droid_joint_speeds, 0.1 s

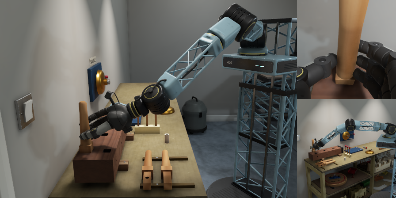R joints -35 78 -34 60 -64 27 -148, 1083 141 1055, 77 -47 -43, -51 -86 2, 30, tips 0 -27 175, 30 22 177, 0 26 178, -30 24 177. Torso joints 721. Camera 1332 1042 1411, -47 -84 -25, -87 50 -2

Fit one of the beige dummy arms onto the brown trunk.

[0.00, 0.00, 0.00, 0.00, 0.00, 0.00, 0.00, 0.89, 0.000, -0.130, 0.050, 0.000, 0.050, 0.020, 0.000, 0.090, 0.030, 0.000, 0.070, 0.020, 0.000]
